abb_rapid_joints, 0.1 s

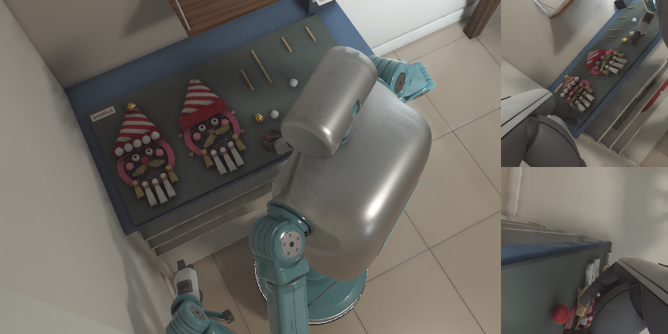R joints -15 44 -45 124 -36 -28 -13, 307 -145 48, 81 -16 -57, 15 99 -6, 22, tips 15 21 124, 15 73 125, 6 44 74. L joints -41 34 78 140 102 -98 -37, 180 410 281, 0 0 -100, -77 64 0, 96, tips 15 12 123, 21 -106 124, 4 -106 125. Torso joints 367. Base. Camera -78 497 1553, 23 -32 -92, -84 -55 -2
T_ROB_R: MoveAbsJ [-15.4,44.0,-45.5,124.0,-35.9,-28.4,-13.4], vmax, fine, tool0;
T_ROB_R: g_MoveTo 22.2;
T_ROB_R: Set_thumb [15.0,21.0,124.3];
T_ROB_R: Set_index [15.4,72.5,125.4];
T_ROB_R: Set_middle [6.4,43.9,73.8];
T_ROB_L: MoveAbsJ [-40.8,33.6,77.6,139.7,101.7,-98.3,-36.9], vmax, fine, tool0;
T_ROB_L: g_MoveTo 96.0;
T_ROB_L: Set_thumb [15.2,12.0,123.1];
T_ROB_L: Set_index [21.2,-105.7,124.2];
T_ROB_L: Set_middle [4.1,-106.2,125.3];
Set_torso [367.4];
Set_base [0.0,0.0,0.0];

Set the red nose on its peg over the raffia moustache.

T_ROB_R: MoveAbsJ [-18.2,37.7,-43.3,122.9,-40.4,-32.7,-12.3], vmax, fine, tool0;
T_ROB_R: g_MoveTo 22.4;
T_ROB_R: Set_thumb [15.1,20.7,124.3];
T_ROB_R: Set_index [15.4,72.7,125.3];
T_ROB_R: Set_middle [6.4,43.9,74.0];
